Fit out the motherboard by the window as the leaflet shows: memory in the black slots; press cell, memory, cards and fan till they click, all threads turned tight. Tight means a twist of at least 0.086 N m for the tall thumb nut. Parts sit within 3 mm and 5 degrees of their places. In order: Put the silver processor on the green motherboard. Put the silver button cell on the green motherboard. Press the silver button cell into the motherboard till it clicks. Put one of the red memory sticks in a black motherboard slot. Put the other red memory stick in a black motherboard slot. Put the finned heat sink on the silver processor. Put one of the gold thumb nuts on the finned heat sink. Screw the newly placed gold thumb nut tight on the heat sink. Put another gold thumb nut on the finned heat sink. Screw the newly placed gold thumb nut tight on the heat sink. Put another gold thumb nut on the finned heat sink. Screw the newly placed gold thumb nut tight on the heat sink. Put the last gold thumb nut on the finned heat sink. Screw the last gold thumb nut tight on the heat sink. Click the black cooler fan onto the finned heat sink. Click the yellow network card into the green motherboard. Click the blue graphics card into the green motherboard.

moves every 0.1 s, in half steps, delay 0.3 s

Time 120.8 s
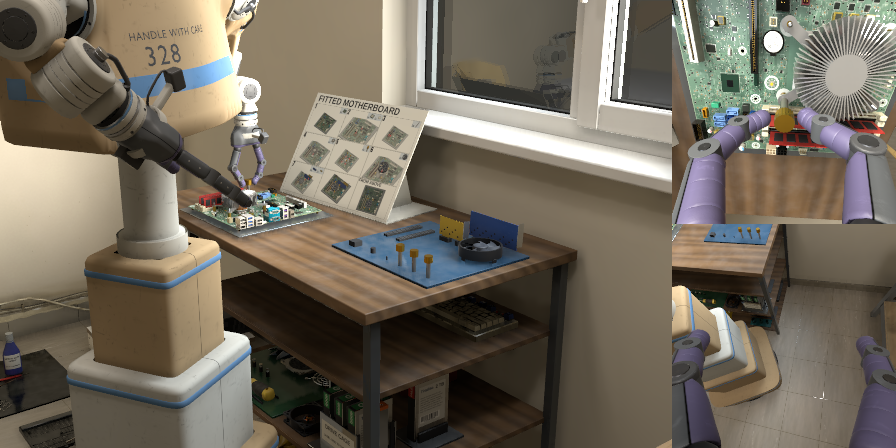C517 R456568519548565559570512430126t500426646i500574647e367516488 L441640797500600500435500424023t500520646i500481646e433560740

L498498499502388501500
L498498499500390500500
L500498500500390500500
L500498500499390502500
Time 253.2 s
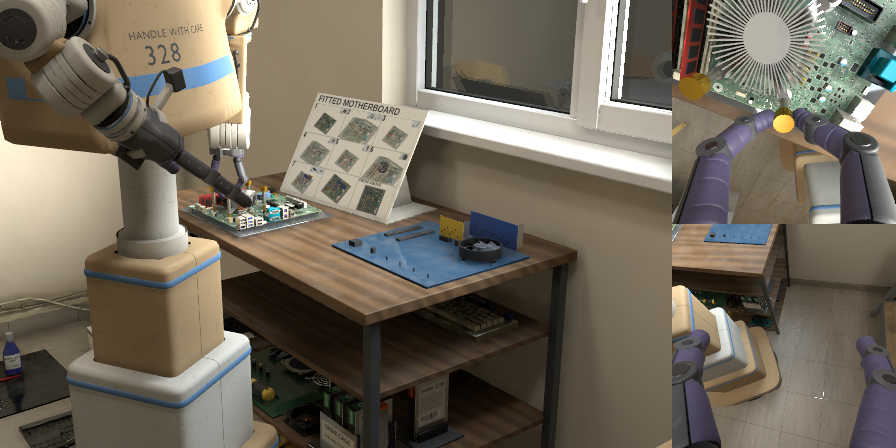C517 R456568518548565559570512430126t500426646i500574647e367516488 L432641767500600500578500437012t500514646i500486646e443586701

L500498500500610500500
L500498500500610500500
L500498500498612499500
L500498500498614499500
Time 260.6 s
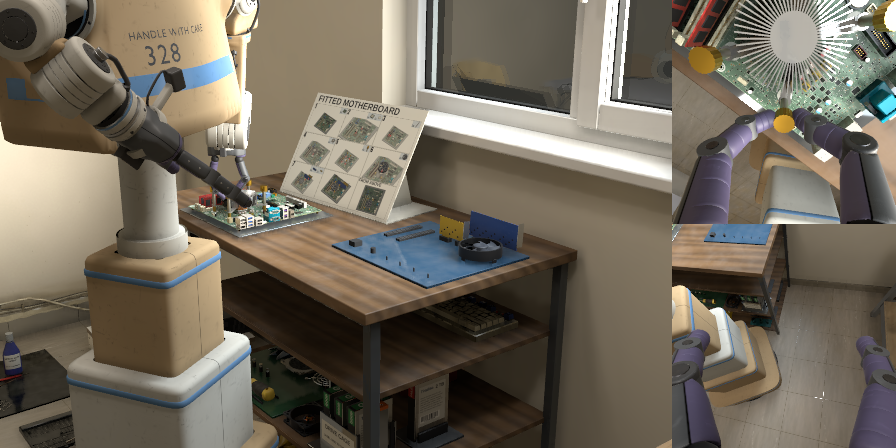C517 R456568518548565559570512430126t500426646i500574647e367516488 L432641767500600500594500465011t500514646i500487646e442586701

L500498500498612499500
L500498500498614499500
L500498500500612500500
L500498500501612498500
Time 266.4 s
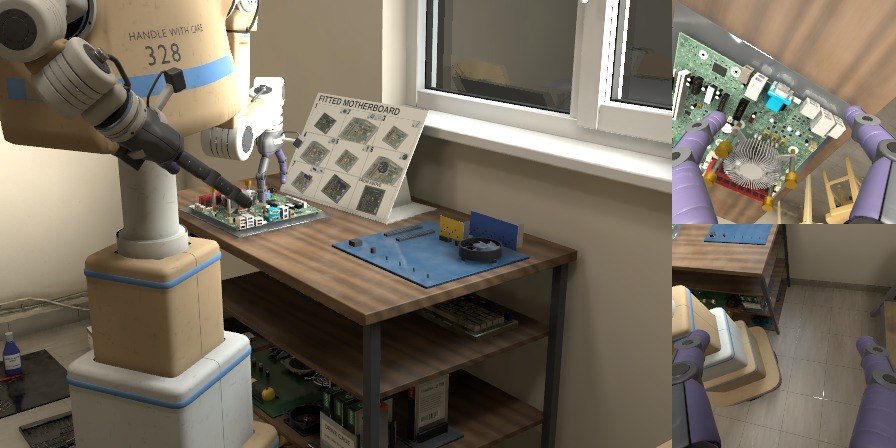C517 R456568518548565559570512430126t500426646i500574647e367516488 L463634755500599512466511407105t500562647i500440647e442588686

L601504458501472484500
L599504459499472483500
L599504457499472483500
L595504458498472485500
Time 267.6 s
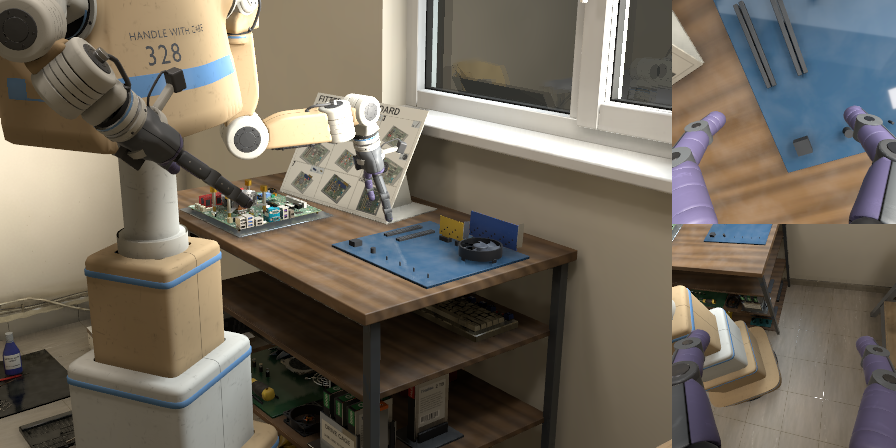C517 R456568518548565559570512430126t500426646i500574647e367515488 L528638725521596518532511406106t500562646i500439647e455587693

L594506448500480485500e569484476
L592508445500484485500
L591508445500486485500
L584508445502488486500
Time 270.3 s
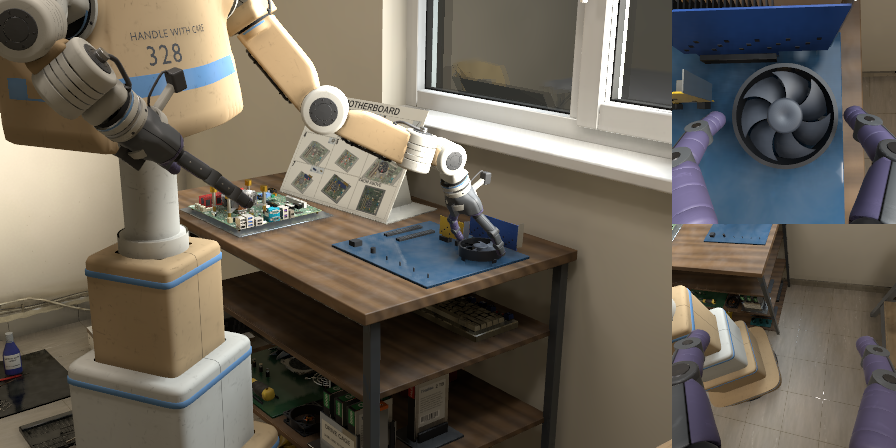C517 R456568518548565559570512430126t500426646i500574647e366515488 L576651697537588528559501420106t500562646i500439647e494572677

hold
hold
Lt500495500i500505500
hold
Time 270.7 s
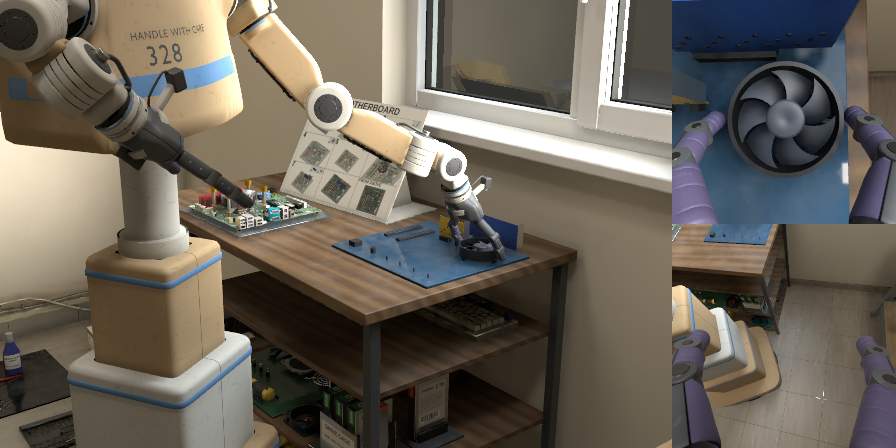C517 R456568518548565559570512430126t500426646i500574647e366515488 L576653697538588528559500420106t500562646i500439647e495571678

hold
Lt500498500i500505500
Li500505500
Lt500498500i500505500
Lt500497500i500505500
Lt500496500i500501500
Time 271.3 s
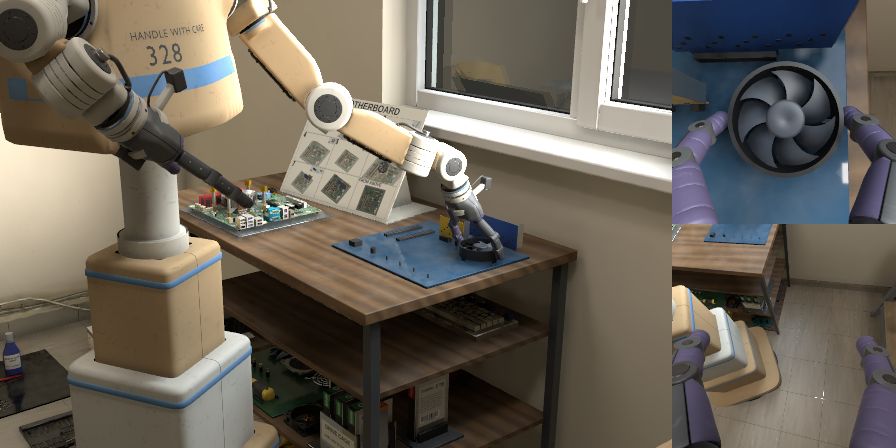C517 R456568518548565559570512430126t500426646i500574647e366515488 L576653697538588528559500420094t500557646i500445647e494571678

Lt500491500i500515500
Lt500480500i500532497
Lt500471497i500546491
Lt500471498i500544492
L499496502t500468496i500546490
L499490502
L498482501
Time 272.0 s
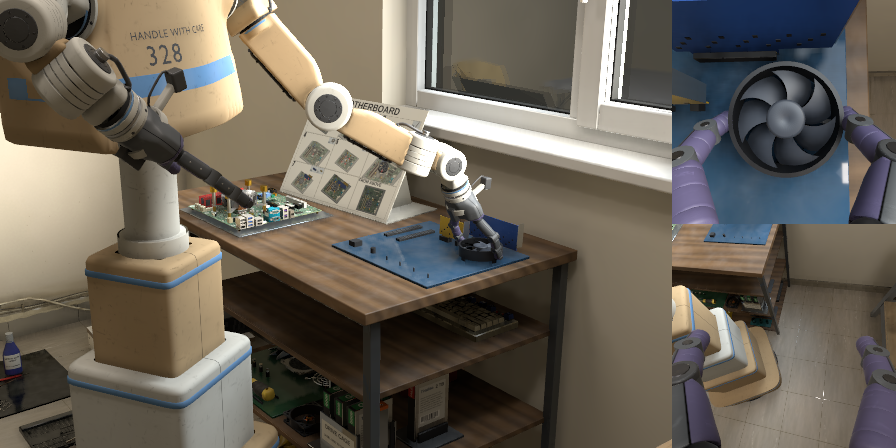C517 R456568518548565559570512430126t500426646i500574647e366515488 L576653697538588528559500420087t500553646i500450647e494571678

L498478501
L498476501
L498470501
L498466501
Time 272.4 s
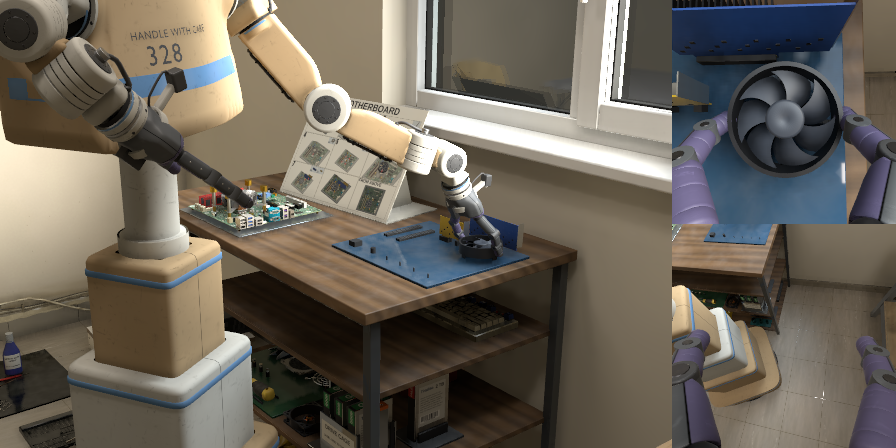C517 R456568518548565559570512430126t500426646i500574647e366515488 L576651697538588528559500420087t500553646i500450647e493572677

L498476501e495504505
hold
hold
hold
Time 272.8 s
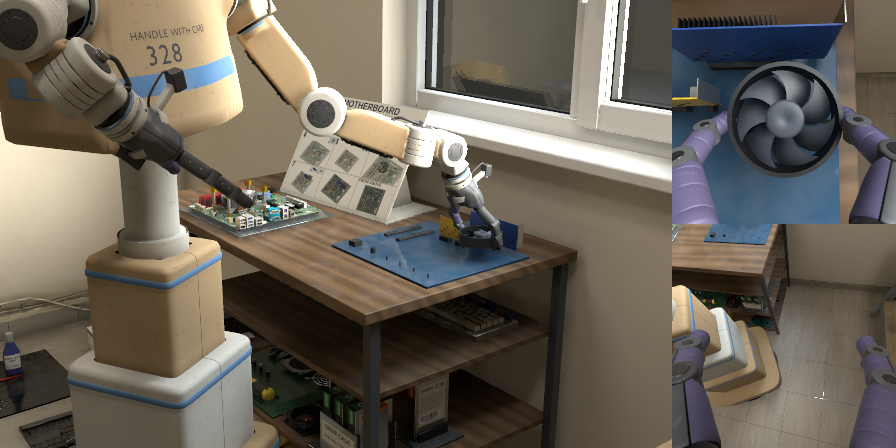C517 R456568518548565559570512430126t500426646i500574647e366515488 L576645697538588528559500419087t500553646i500450647e491574678

L488490507494500500500
L474482511489502501500
L453474520482504503500
L436468528478504504500
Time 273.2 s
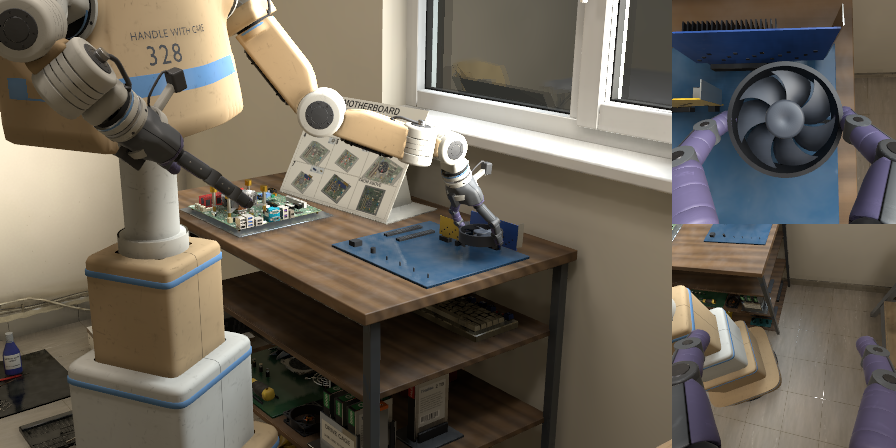C517 R456568518548565559570512430126t500426646i500574647e367515488 L575644698537589527559499420087t500553646i500450647e490575678

L419466537476502506500
L409468543475500507500
L403472548477494508500
L403476549481488507500
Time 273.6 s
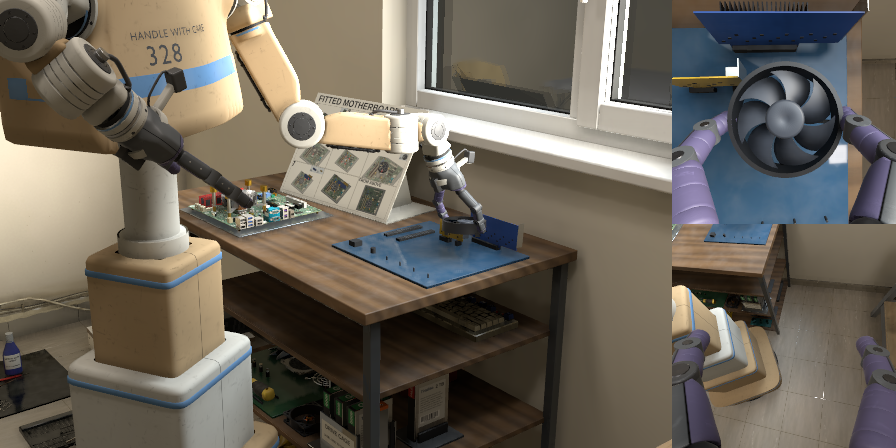C517 R456568518548565559570512430126t500426646i500574647e366515488 L565639701536592515558490419087t500553646i500450647e481580680

L400480551486482506500
L400482553488478507500
L400486553492474508500
L404488552494470507500
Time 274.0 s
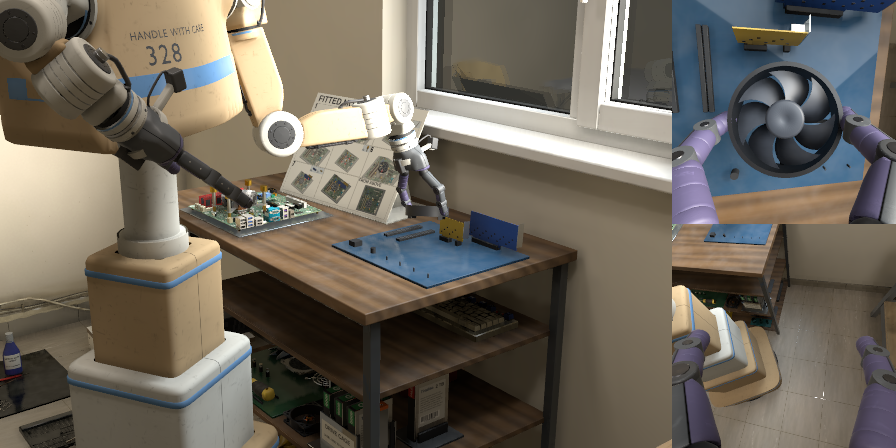C517 R456568518548565559570512430126t500426646i500574647e367515488 L542633712532595502564481425087t500553646i500450647e465586681

L404490552496466507500
L406492552498462506500
L408492553500460506500e442502513
L413492550500462506500e449500512
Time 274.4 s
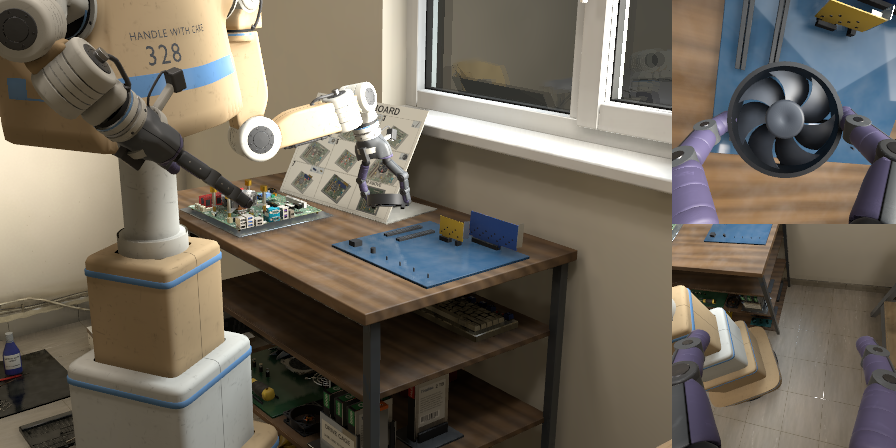C517 R456568518548565559570512430126t500426646i500574647e367515488 L522631722528596504578480441087t500553646i500450647e454588684

L417494549501462504500e449498517
L422494549503462505500e453494518
L422494549503462505500e453492518
L424494547503462505500e457492519
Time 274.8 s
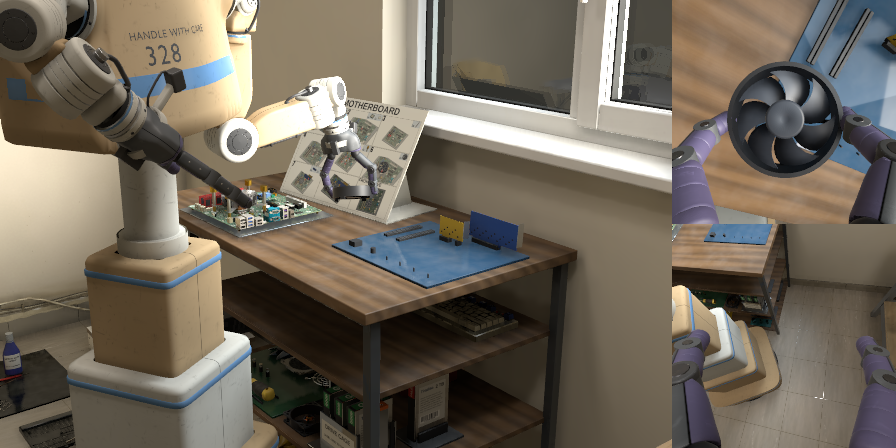C517 R456568518548565559570512430126t500426646i500574647e367516488 L504629733522597511592483465087t500553646i500450647e442588687

L429494546505462505500e460492518
L428494548504462507500e461490520
L426494550505462505500e465490521
L428496550507462506500e467490520
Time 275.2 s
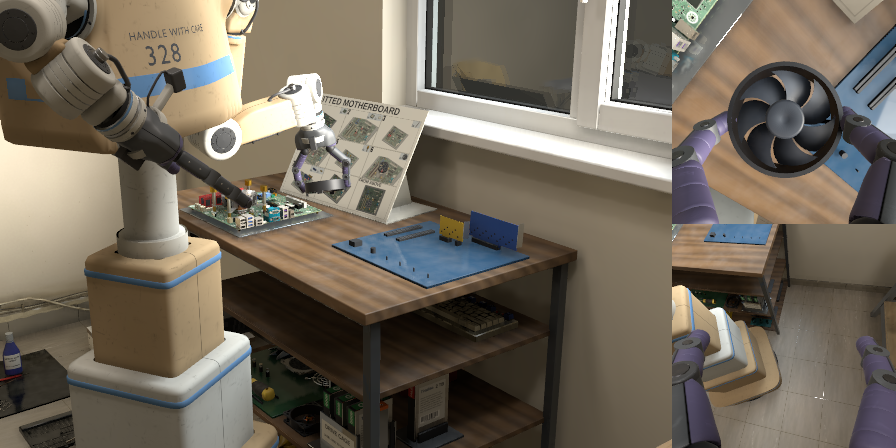C517 R456568518548565559570512430126t500426646i500574647e367516488 L488628743515597519599486492087t500553646i500450647e434586690

L428496550506464508500e471490521
L427498554506464508500e475488524
L426498556506464508500e478488525
L426500556507464510500
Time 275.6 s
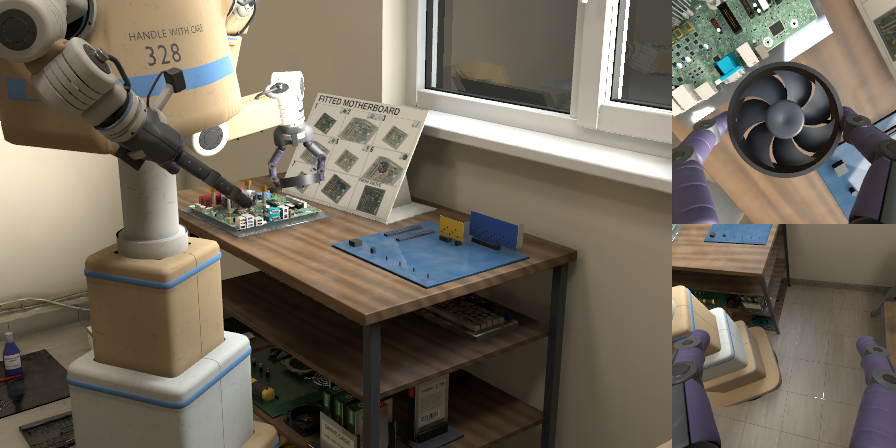C517 R456568518548565559570512430126t500426646i500574647e367516488 L472627753505597525598490519087t500553646i500450647e427585693

L423504559507464510500
L422506563509464513500
L424512564510466515500
L428518565512468516500
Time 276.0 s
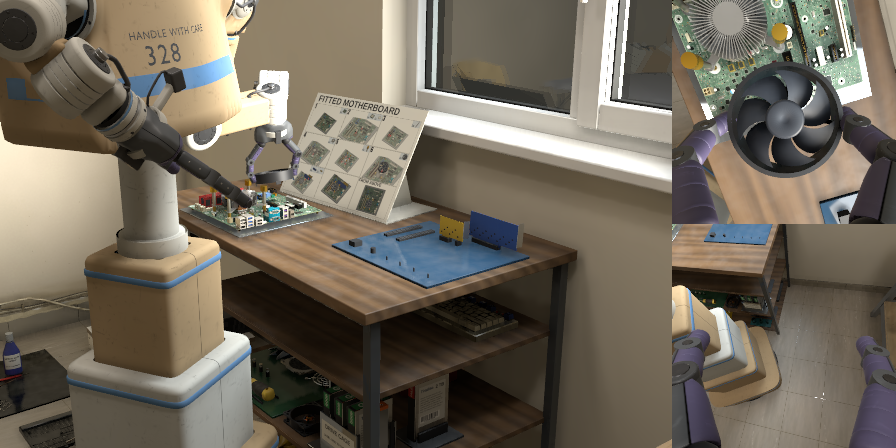C517 R456568518548565559570512430126t500426646i500574647e367516488 L456627765491595530590495544087t500553646i500450647e424582699

L439524555512472516500
L452528545512478516500
L473530528507486510500
L490530512
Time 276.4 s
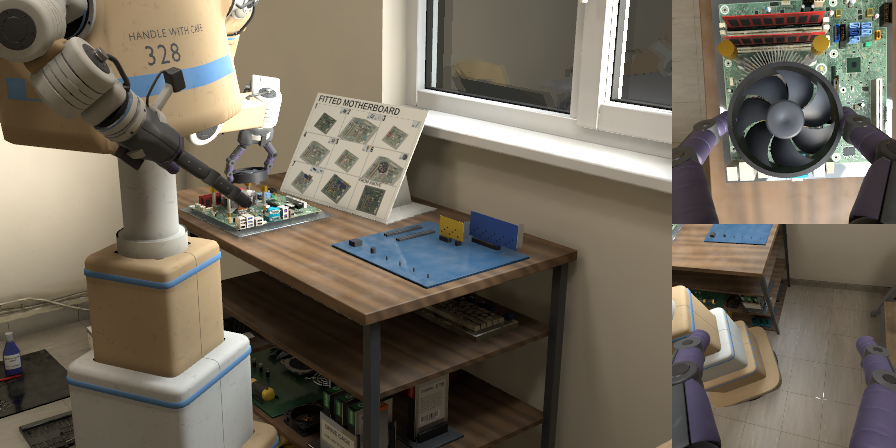C517 R456568518548565559570512430126t500426646i500574647e367516488 L441631778474591532577500563087t500553646i500450647e425581705

L499520504502500501500
hold
hold
hold
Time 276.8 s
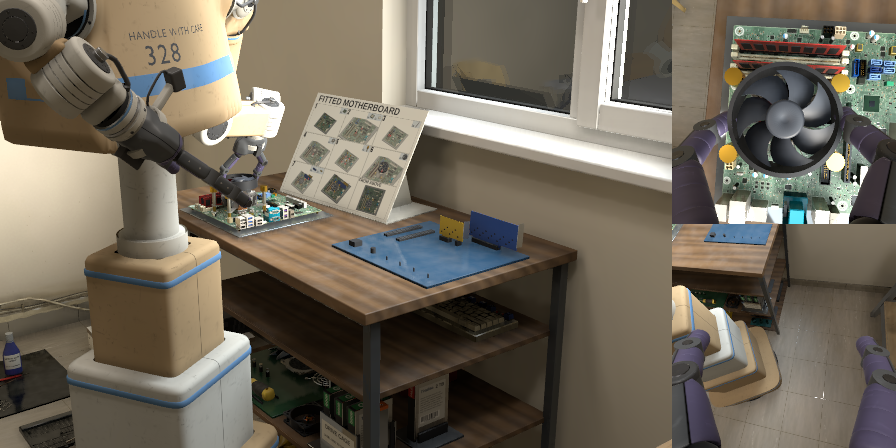C517 R456568518548565559570512430126t500426646i500574647e367516488 L437637782468589534573501568087t500553646i500450647e430582705

hold
hold
hold
L502498501
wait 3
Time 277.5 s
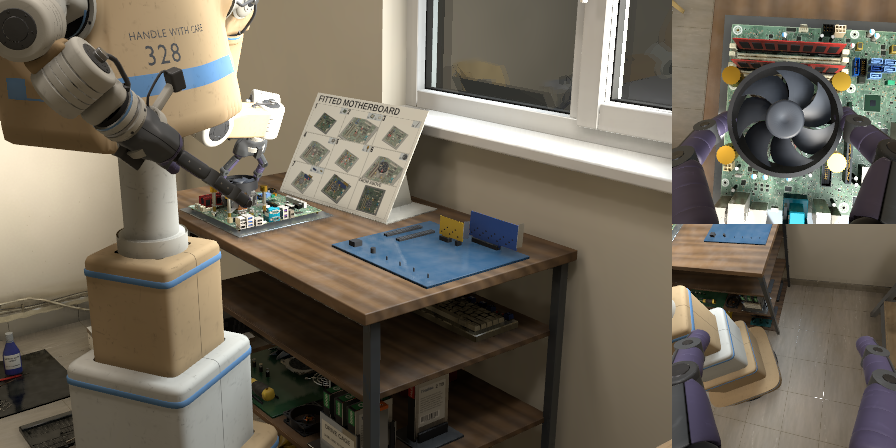C517 R456568518548565559570512430126t500426646i500574647e367516488 L437637781468588534573501568087t500553646i500450647e430583705

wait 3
L498506501
L496512499
L498512499
L500508500
L499506502502500501500
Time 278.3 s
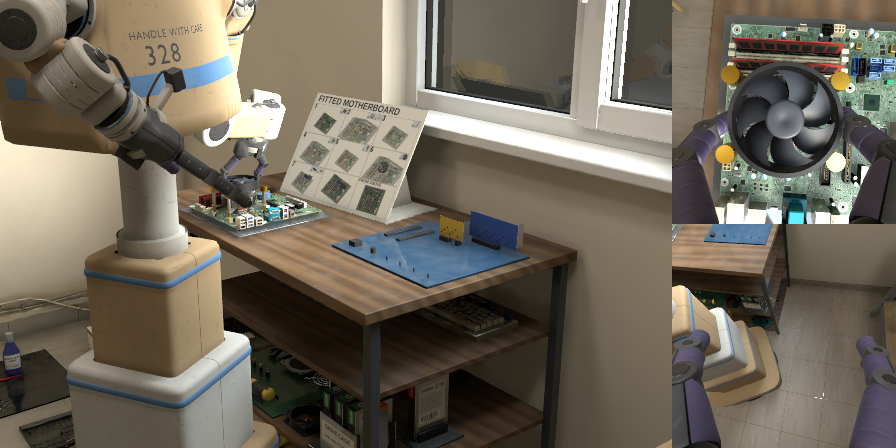C517 R456568518548565559570512430126t500426646i500574647e367516488 L437638782468588534574501568087t500553646i500450647e431583704

L498506501
hold
L500500500
hold
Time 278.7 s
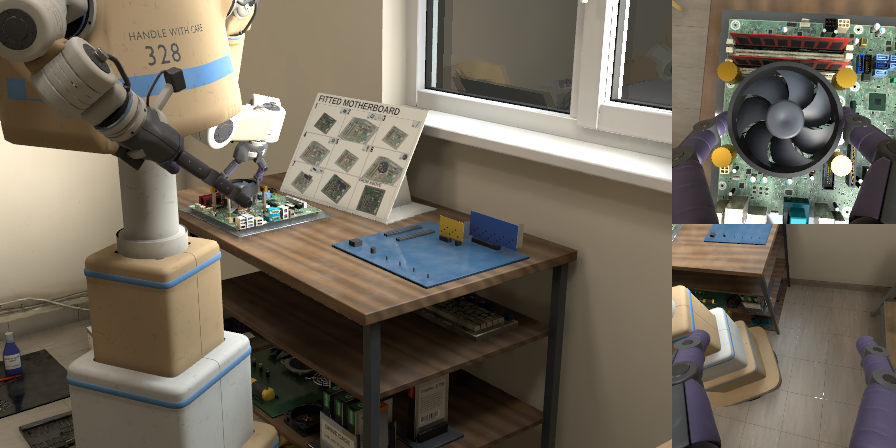C517 R456568518548565559570512430126t500426646i500574647e367516488 L437640781468588534573500568087t500553646i500450647e432584703

hold
L499504502
L497508503
L497512503
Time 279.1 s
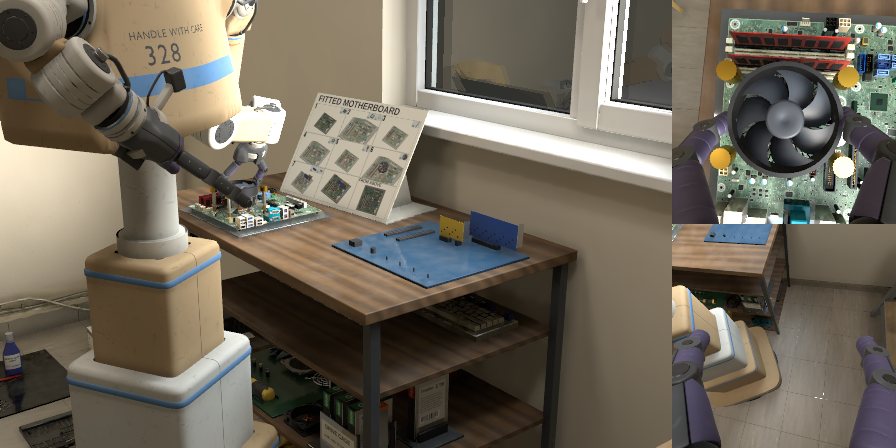C517 R456568518548565559570512430126t500426646i500574647e367516488 L437640781468588535574500568087t500553646i500450647e432584703

L497516503
L497520503
L497522503
L497522503
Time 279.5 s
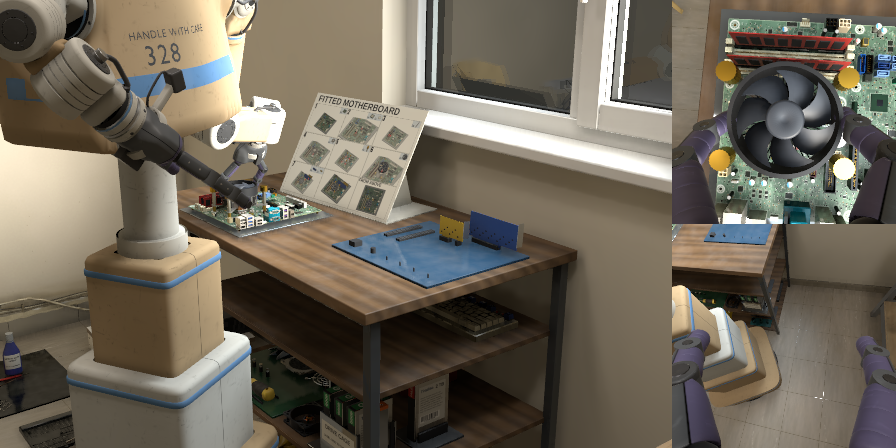C517 R456568518548565559570512430126t500426646i500574647e367516488 L437641781468588535574500568087t500553646i500449646e433584703

L495518503
L496512501
L498502501
L498494499498498499500
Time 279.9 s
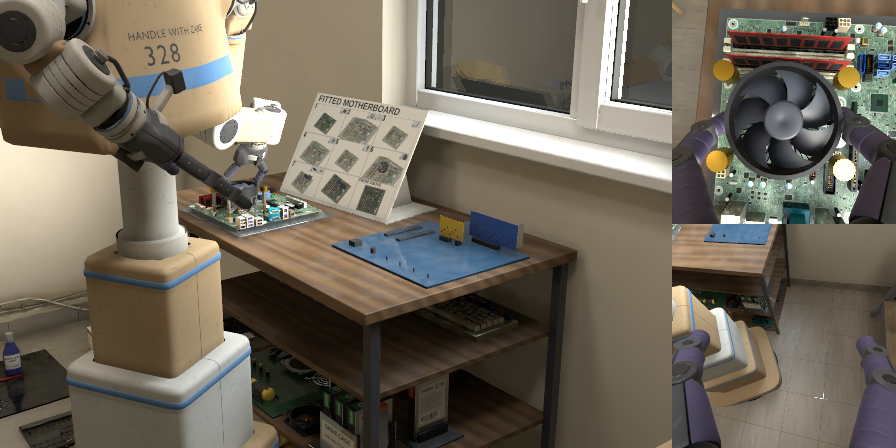C517 R456568518548565559570512430126t500426646i500574647e367516488 L437641782468588535574500568087t500551645i500448646e434584703

L498488499
L498488499
hold
hold
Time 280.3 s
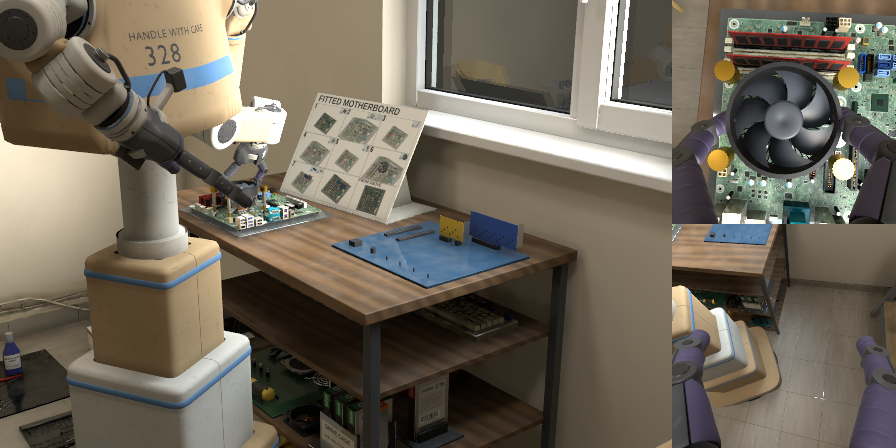C517 R456568519548565559570512430126t500426646i500574647e367516488 L437641781467588534573501568087t500552646i500449646e432584704

Lt500477499i500536495
Lt500492500i500512500
Lt500501500i500499500
Lt500503500i500497500
Lt500505500i500496500
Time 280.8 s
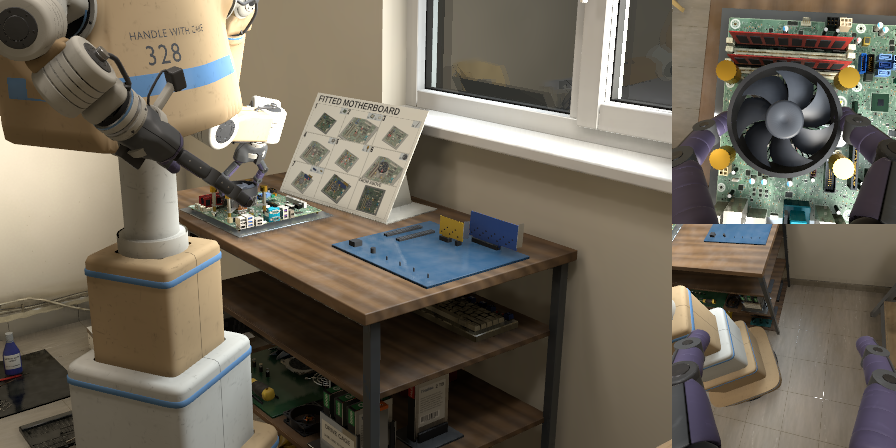C517 R456568519548565559570512430126t500426646i500574647e367516488 L437641781467588534573501568088t500553646i500449646e432584704

Lt500506500i500495500
Lt500503500i500497500
Lt500500501i500499500
L500500500t500498500
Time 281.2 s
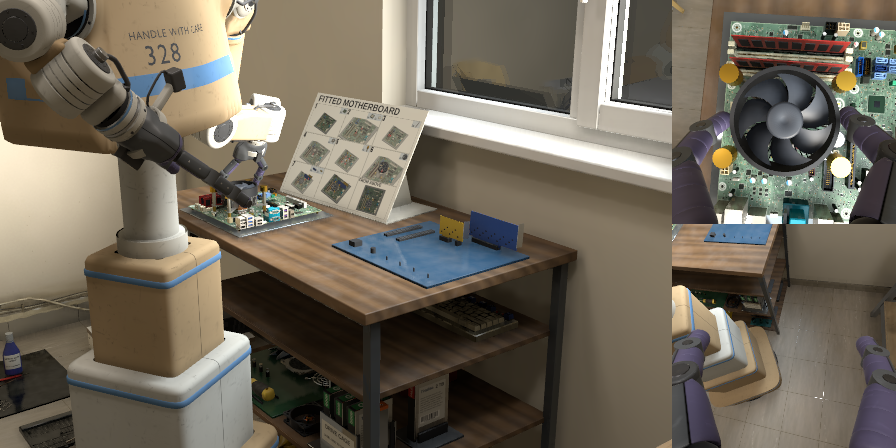C517 R456568518548565559570512430126t500426646i500574647e367516488 L437639781467588535573500568098t500558646i500444647e432583704

L500490500
L502478499
L505468497
L506468493
L504480495
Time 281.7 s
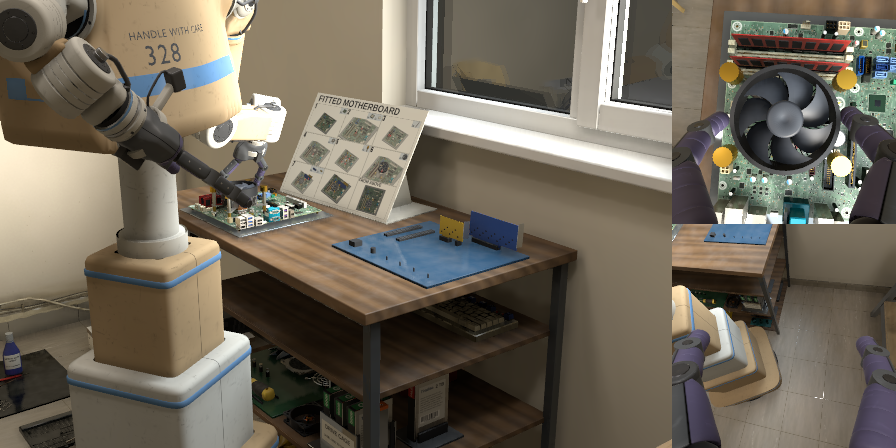C517 R456568518548565559570512430126t500426646i500574647e367516488 L437639781467588534573501568098t500558646i500443647e431583704

hold
hold
L499498502 B500500499
L496498501 B500500498
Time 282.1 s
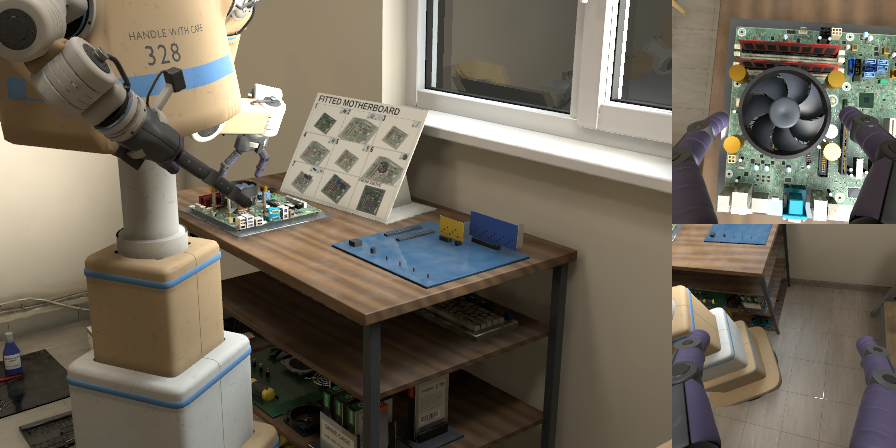C517 R456568518548565559570512430126t500426646i500574647e367516488 L438633780467588535573500568098t500557646i500443647e425580708

L491498502 B500500497
L485500502500498500500 B500501495
L479500502500496500500 B501501492
L473500501500496500500 B501502489
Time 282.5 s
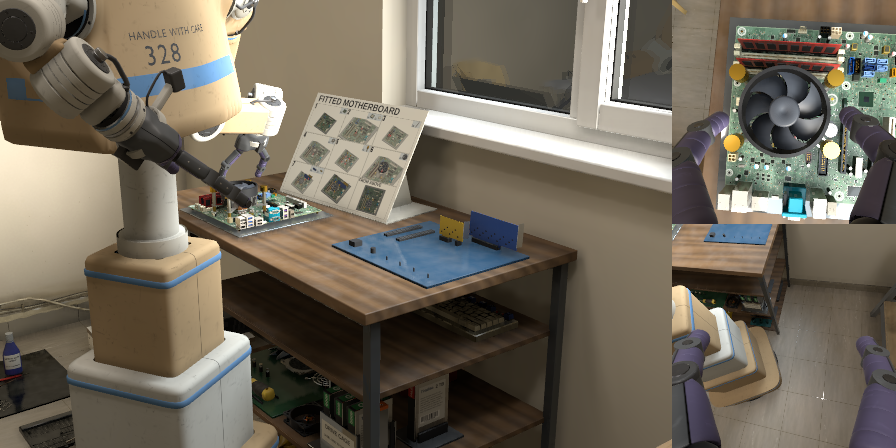C517 R455568518548565559570512429126t500426646i500574647e366516488 L438633780468588534573500568098t500557646i500443647e425580708

L469498500500494500500 B501502487
L464498503500494500500 B501502485
L460500503500494502500 B501503483
L456500502500492502500 B501503482
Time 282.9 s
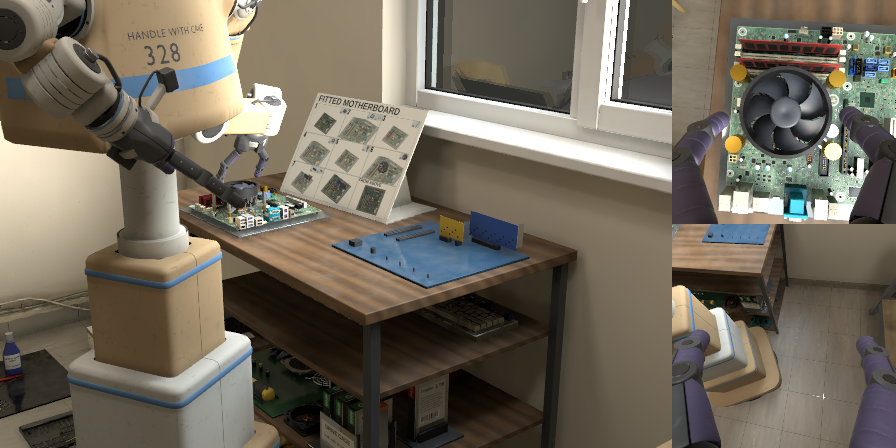C517 R454568518550565558568512428126t500426646i500574647e364516489 L438633780468588534573500568098t500557646i500443647e428581706

L450500503500492500500 B501503480
L448500504500492500500 B501503479
L447498502500490500500 B501503478
L445498503500490502500 B501503477
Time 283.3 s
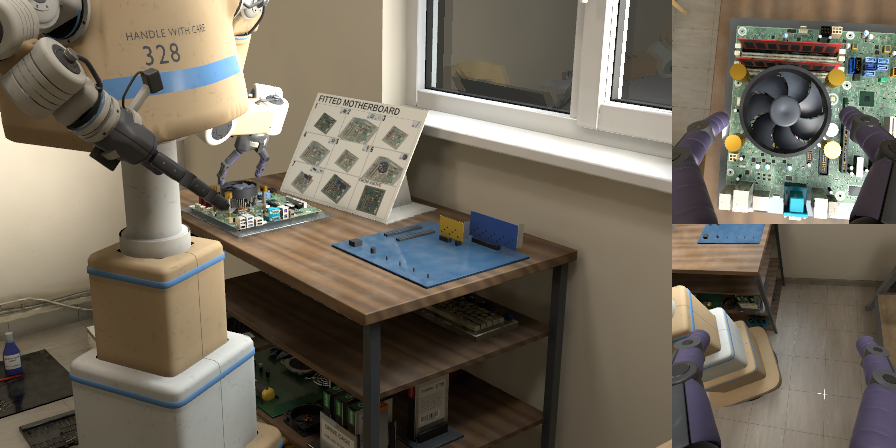C517 R449568517553565555564512424126t500426646i500574647e357516494 L438633780467588534573501568098t500557646i500443647e434582703

L443500501500490502500 B502504476
L441500502500490500500 B502504476
L441500503502490500500e497504488 B501504476
L441500502502490502500 B501504475
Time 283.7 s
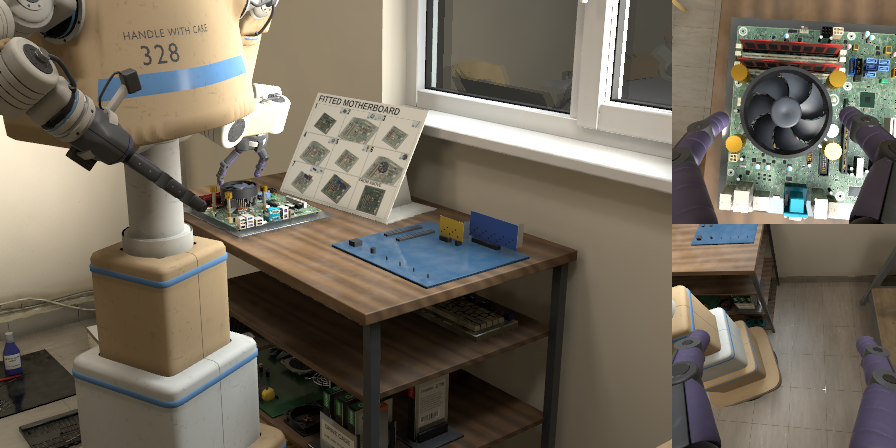C517 R443568516556565551559512420126t500426646i500574647e349516499 L438633780467588534573501568098t500557646i500443647e441583700

L442498503500490502500 B502504475
L446498502500492500500 B502503477
L450498502500492500500 B501503478
L450500500500492500500 B501503478
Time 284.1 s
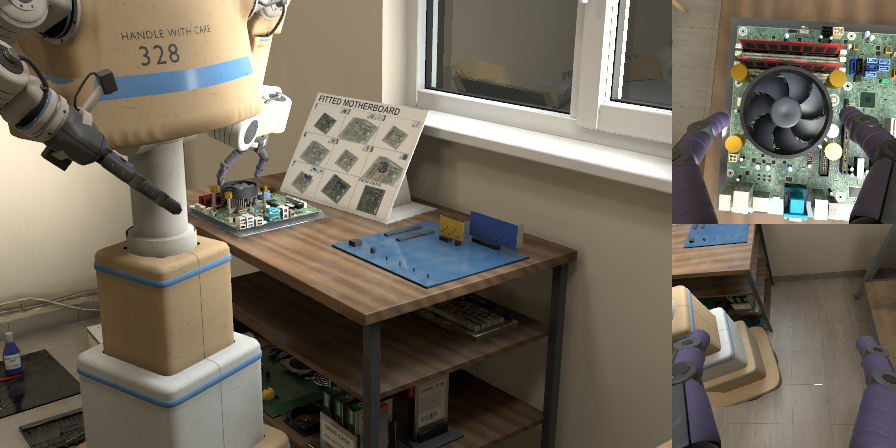C517 R436568515560565547553512416126t500426646i500574647e342516505 L438633780467588534573501568098t500557646i500443647e448584697

L450500503500492502500 B501503480
L456500504500492502500 B501503482
L460498503500492500500 B501503483
L466498501500494500500 B501502485
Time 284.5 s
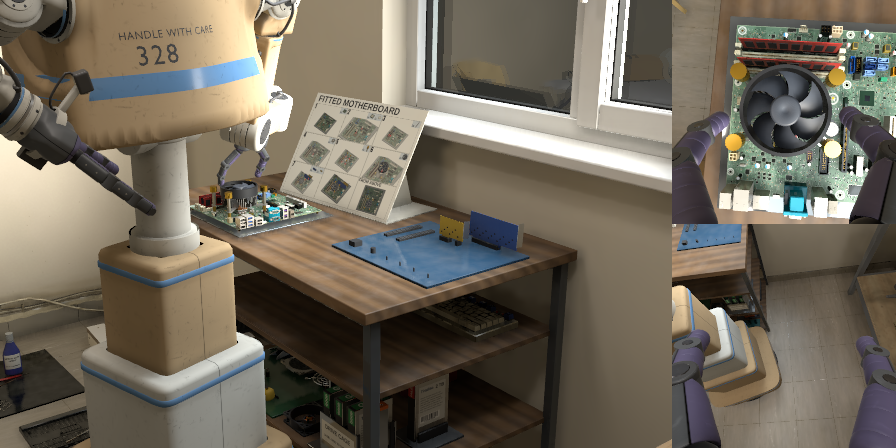C517 R431568515562565544548512413126t500426646i500574647e337516510 L438633780468588534573500568098t500557646i500443647e453584696

L470498501500496500500 B501502487
L476500501500496502500 B501502489
L482500501 B500502491
L488498503500498500500 B500501494
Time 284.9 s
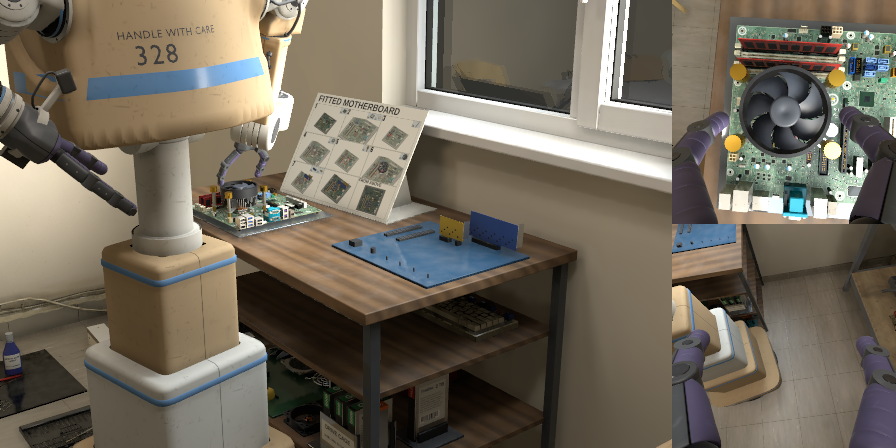C517 R426568515565565540544512411126t500426646i500574647e331516515 L438633780468588534573501568098t500557646i500443647e458584695

L492498503500498500500
hold
hold
hold
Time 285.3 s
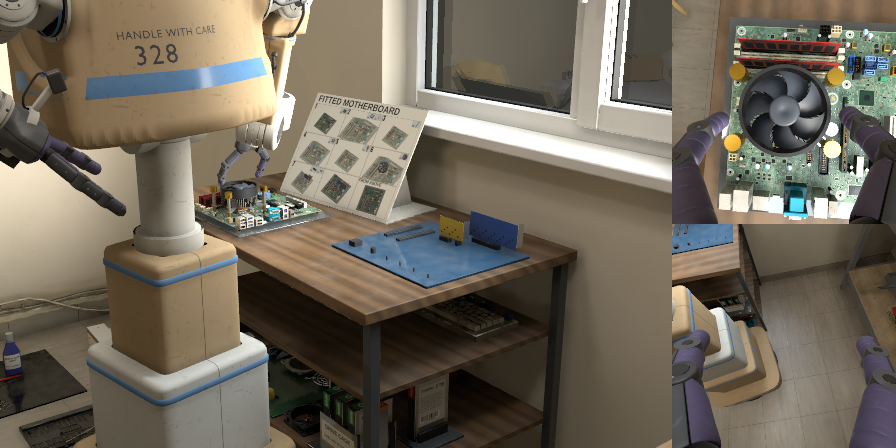C517 R424568515566565539542512410126t500426646i500574647e330516517 L438633780468588534574501568098t500557646i500443647e460584695

L508498501500506502500t500493500i500509500
L518496499498512502500t500489500i500512500
L532494496496518504500t500490500i500512500
L544492495496524506500t500493500i500512500
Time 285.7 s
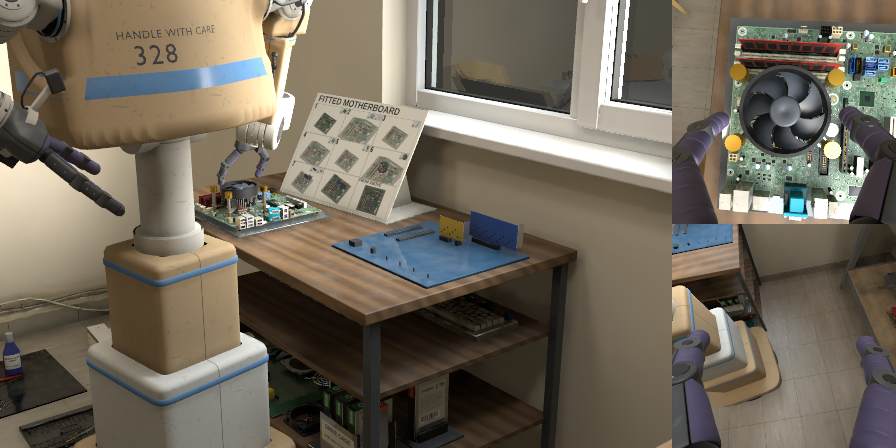C517 R424568515566565539542512410126t500426646i500574647e330516517 L438633780467588534574501568098t500557646i500443647e459584695

L558490491496532506500t500496500i500512500
L567490489494536506500t500496500i500512500
L575494484494538506500t500494500i500512500
L579494484494538504500t500490500i500512500
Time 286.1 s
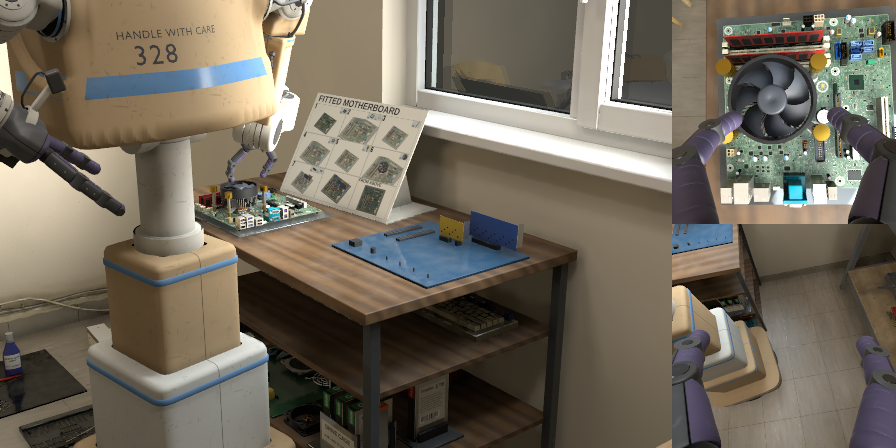C517 R424568515566565539542512410126t500426646i500574647e330516517 L446632779469587537583505556070t500545646i500458647e458584692

L579496480494538502500t500488500i500512500
L579498480496538502500t500488500i500512500
L581498478496540502500t500488500i500511500
L578498476496540500500t500488500i500505500
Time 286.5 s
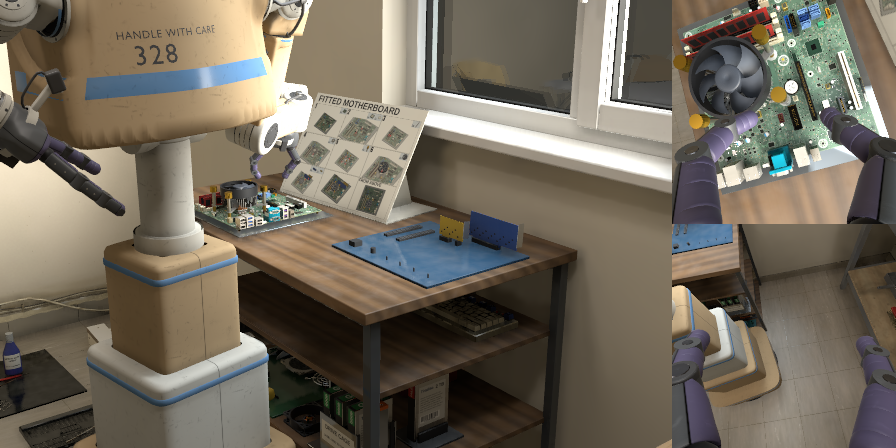C517 R424568515566565539542512410126t500426646i500574647e330516517 L461630775476588542594511531047t500536646i500472647e456584689

L574500476498540500500t500491500
L574500474498538500500t500494498i500511496
L570500474498538502500t500496500i500502500
L568500477496540502500t500492498i500511496
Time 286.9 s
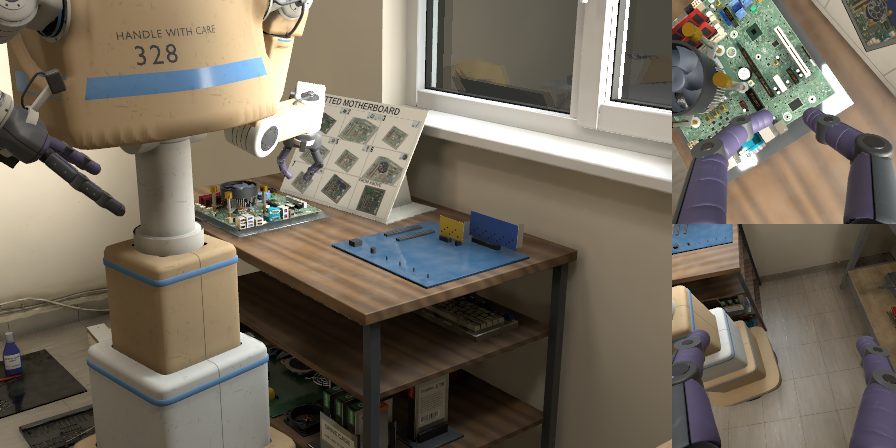C517 R424568515566565539542512410126t500426646i500574647e330516517 L478630770487589545599513503021t500521646i500483647e457585685

L566500477496538502500t500499501i500496502
L566500475498538502500t500501501
L562502475498538502500i500494502
L562500475496540502500
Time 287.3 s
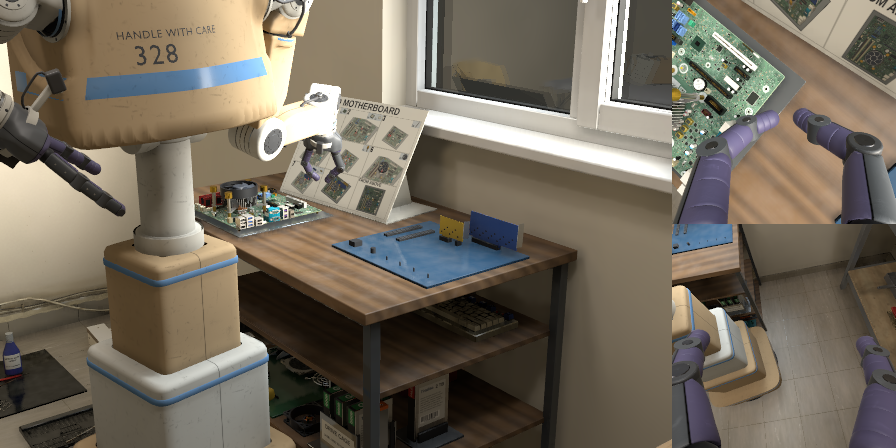C517 R424568515566565539542512410126t500426646i500574647e330516517 L493630765499589545596515474006t500513645i500491644e460587682

L560500475496538504500
L558500475498538506500
L556500476498538506500
L556500476496538506500
